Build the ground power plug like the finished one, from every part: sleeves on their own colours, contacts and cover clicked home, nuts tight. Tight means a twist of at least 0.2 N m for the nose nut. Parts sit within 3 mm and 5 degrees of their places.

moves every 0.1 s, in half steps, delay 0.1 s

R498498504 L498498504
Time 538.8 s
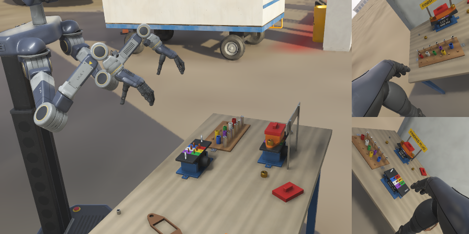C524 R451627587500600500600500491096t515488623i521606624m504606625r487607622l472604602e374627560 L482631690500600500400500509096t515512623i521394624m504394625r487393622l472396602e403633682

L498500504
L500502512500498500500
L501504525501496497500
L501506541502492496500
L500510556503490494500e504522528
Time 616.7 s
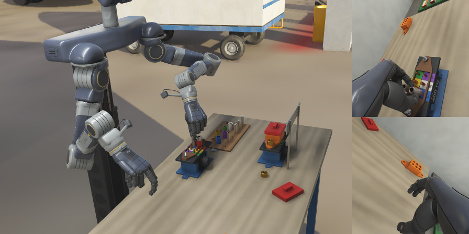C524 R459665496500600500588500453069t515505625i524588626m506589626r490540566l479539560e398665549 L504671592500600500470500595010t516472624i516438626m507456567r490459560l478459554e530624689

L497468499m500500502r500500503
L501474490m500500502l500500502
L506486478r500500502
L506498478m499500502r500500502l500500502
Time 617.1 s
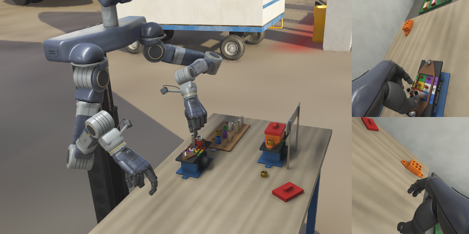C524 R459665496500600500588500453069t515505625i524588626m506589626r490540566l479539560e398665549 L505666591500600500470500595018t515476624i515430626m507456569r490459563l478459556e531622687

L504508486m499500502r500500502
L502516495m500500502
L500520500m500500502r500501501l501501501e498504501
L499528503t499500500m500500502r500501501
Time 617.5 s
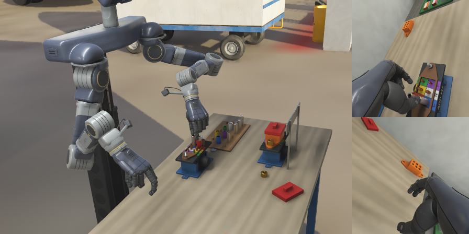C524 R459665496500600500589500453069t515505625i524588626m506589626r490540566l479539560e398665549 L506668587500600500470500595018t516476624i515430626m506456572r490459565l478459558e532623684

L501536502m500500502
Lm500500502l500501501
L504536503t501500502
hold
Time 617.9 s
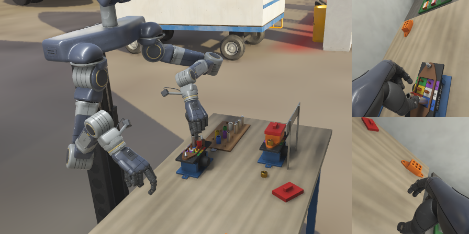C524 R459665496500600500588500453069t515505625i524588626m506589626r490540566l479539560e398665549 L505668588500600500470500596017t514476623i515430626m506456574r490460566l478461559e532622683

Lt502501503l501500500
L506532503
L506512503
L508488507t503502502
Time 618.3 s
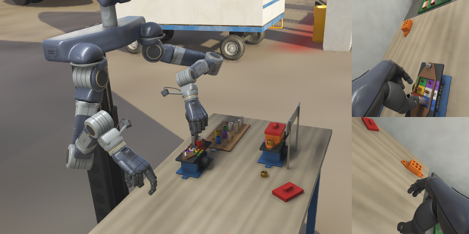C524 R459665496500600500588500453069t515505625i524588626m506589626r490540566l479539560e398665549 L505668588500600502471498596016t514475624i515430626m506456574r490460566l479461559e533622683

L517470523
L526462547t500501499
L536484569t499499499e469470594
L545512583t499499499e451474611
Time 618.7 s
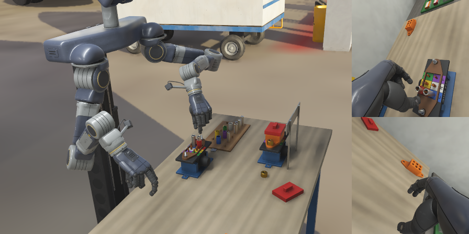C524 R460665496500600500589500453069t515505625i524588626m506589626r490540566l479539560e398665548 L510662594500600500470500595019t516477625i515430626m506456574r490460566l479461559e532619690

L550524584e438478611
L554526582e433474598
L554526582e432468585
L551528581e436464571
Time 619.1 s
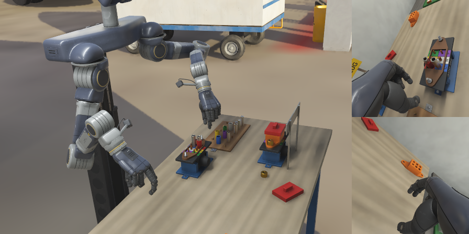C524 R459665496500600500588500453069t515505625i524588626m506589626r490540566l479539560e398664549 L522668612500600500470500595018t515476625i515430626m506456574r490460566l479461559e519613714

L547532579
L544540572
L531554549
L516562525
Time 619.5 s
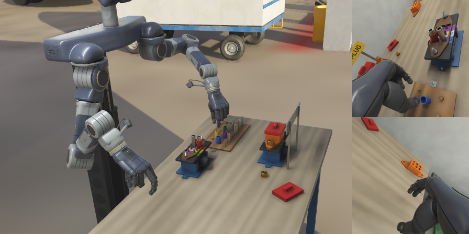C524 R459665496500600500588500453069t515505625i524588626m506589626r490540566l479539560e398664549 L532676629500600500470500595018t515476625i515430626m506456574r490460566l479461559e506607726

L505556509
L498542501
L497522499
hold
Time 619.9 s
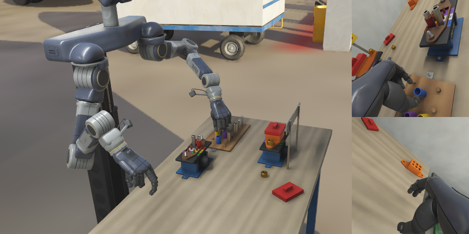C524 R460665496500600500588500453069t515505625i524588626m506589626r490540566l479539560e398664549 L533687630500600500470500595018t515476625i515430626m506456574r490460566l479461559e503613726

hold
hold
L497510499
L496522500
L496526500
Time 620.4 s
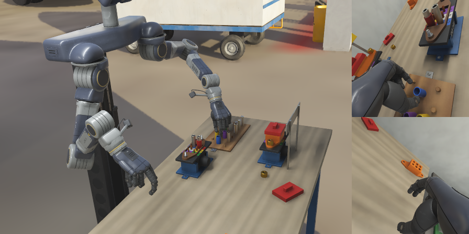C524 R459665496500600500588500453069t515505625i524588626m506589626r490540566l479539560e398664549 L534688630500600500470500595018t515476625i515430626m506456574r490460566l479461559e503614726

L498524501
L498514501
L498504501
hold
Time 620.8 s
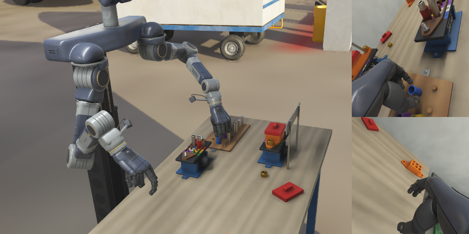C524 R459665496500600500588500453069t515505625i524588626m506589626r490540566l479539560e398664549 L533693630500600500470500595018t515476625i515430626m506456574r490460566l479461559e503617725

hold
Lt500495500i500507500
Lt499494500
Lt500494500i501508500
Lt500495500i501508500
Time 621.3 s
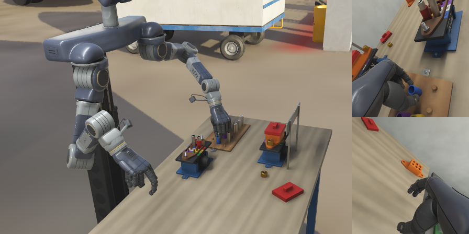C524 R459665496500600500588500453069t515505625i524588626m506589626r490540566l479539560e398664549 L533693630500600500470500595012t515472625i515435626m506456574r490460566l479461559e503617725

Lt500499499i500504499
Lt501494498i501506498m500500499
Lt501489497i501509497m500500497r500500497l500500498
Lt501486496i502511496
